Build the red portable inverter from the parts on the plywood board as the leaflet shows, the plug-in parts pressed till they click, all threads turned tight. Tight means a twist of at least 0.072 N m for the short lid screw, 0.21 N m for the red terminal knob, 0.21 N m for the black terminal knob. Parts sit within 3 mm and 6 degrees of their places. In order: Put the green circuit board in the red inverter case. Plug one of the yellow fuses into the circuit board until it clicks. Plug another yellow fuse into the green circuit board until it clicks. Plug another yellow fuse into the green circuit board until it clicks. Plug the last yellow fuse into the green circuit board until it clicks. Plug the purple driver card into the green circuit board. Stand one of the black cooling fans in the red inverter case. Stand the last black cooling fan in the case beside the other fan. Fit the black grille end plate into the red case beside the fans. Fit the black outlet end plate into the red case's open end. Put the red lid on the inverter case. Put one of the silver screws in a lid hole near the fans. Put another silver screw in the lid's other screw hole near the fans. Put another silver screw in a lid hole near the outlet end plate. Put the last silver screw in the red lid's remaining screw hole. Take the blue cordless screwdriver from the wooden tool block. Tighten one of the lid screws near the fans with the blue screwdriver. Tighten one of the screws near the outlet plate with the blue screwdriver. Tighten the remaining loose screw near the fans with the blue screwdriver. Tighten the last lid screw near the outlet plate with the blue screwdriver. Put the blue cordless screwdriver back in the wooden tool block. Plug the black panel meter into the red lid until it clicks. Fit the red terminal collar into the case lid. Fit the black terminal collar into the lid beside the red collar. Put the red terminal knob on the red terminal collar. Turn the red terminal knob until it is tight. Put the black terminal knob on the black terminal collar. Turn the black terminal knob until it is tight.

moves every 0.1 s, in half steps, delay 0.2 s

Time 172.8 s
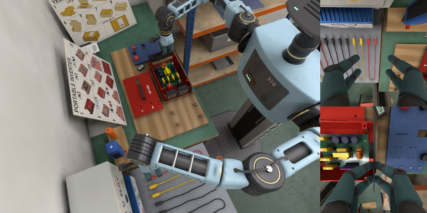C563 R496697431499600502463498593000t519495631i519507630m481507630r481494630e560642474 L480677280500600500465500594060t519538631i519462631m481462631r481537631e556629265

R504528499
R504520499
R501514498
R502512500
R502510500
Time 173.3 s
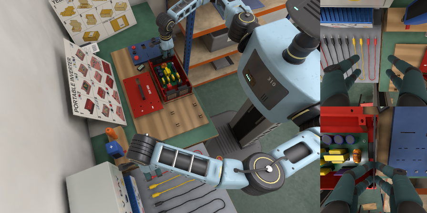C563 R496704430499600502463498593000t519495630i519507630m481507630r481494630e560642474 L480677280500600500465500594060t519538631i519462631m481462631r481537631e556629265

R504510499
hold
hold
hold
Rt500510495i500482490m500483491r500515492
